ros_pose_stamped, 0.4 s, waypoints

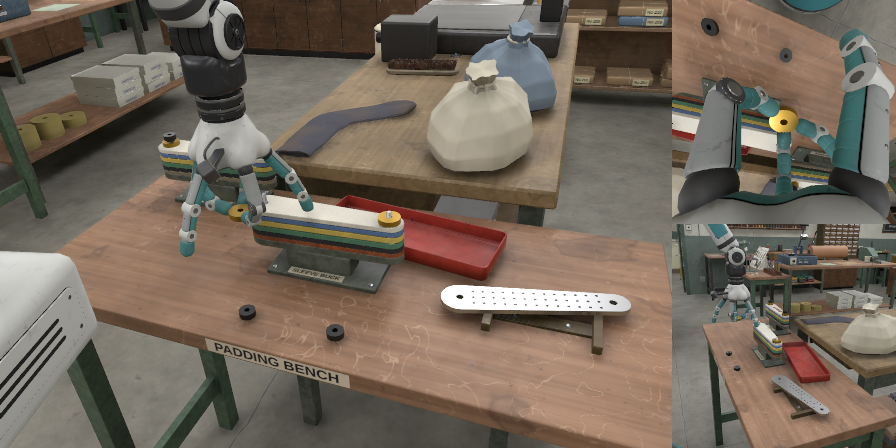R 490 -110 946, 0 0 -100, 75 67 0, 27, tips 0 -22 132, 90 -29 145, 13 18 132, -12 17 132, -89 -29 145. Base. Camera -136 -369 1333, 83 17 -53, 16 -99 -6
pose: {position: {x: 0.4897, y: -0.1096, z: 0.9465}, orientation: {x: 0.409, y: 0.913, z: 0.000, w: 0.001}}
gripper: {position: 0.0273}
thumb: {thumb_x: 0.0000, thumb_y: -0.0222, thumb_z: 0.1321}
index: {index_x: 0.0898, index_y: -0.0293, index_z: 0.1448}
middle: {middle_x: 0.0133, middle_y: 0.0177, middle_z: 0.1318}
ring: {ring_x: -0.0121, ring_y: 0.0166, ring_z: 0.1315}
little: {little_x: -0.0890, little_y: -0.0287, little_z: 0.1454}
base: {forward: 0.0000, left: 0.0000, turn_left: 0.000}

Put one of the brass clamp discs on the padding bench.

pose: {position: {x: 0.4512, y: -0.1100, z: 0.8636}, orientation: {x: 0.409, y: 0.913, z: -0.001, w: -0.001}}
gripper: {position: 0.0123}
thumb: {thumb_x: 0.0000, thumb_y: -0.0142, thumb_z: 0.1270}
index: {index_x: 0.0894, index_y: -0.0293, index_z: 0.1450}
middle: {middle_x: 0.0092, middle_y: 0.0108, middle_z: 0.1277}
ring: {ring_x: -0.0084, ring_y: 0.0117, ring_z: 0.1285}
little: {little_x: -0.0896, little_y: -0.0288, little_z: 0.1450}
base: {forward: -0.0002, left: 0.0001, turn_left: 0.000}
